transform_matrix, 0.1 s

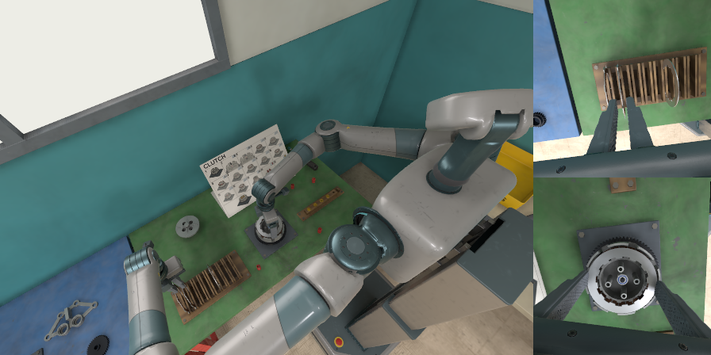R 427 247 94, 1 -1 -100, -96 27 -1, 109. L 390 660 173, 0 -1 -100, -1 -100 1, 16. Base. Camera -1 473 1065, 53 -30 -80, -57 -82 -8
right matrix: -0.266 -0.964 0.006 0.427 -0.964 0.266 -0.008 0.247 0.006 -0.008 -1.000 0.094; gripper: 0.109
left matrix: 1.000 -0.007 0.002 0.390 -0.007 -1.000 -0.009 0.660 0.002 0.009 -1.000 0.173; gripper: 0.016
base: 0.000 0.000 0.000

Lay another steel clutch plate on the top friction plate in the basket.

right gripper: 0.099
left matrix: 1.000 -0.010 0.006 0.389 -0.010 -1.000 -0.002 0.660 0.006 0.002 -1.000 0.167
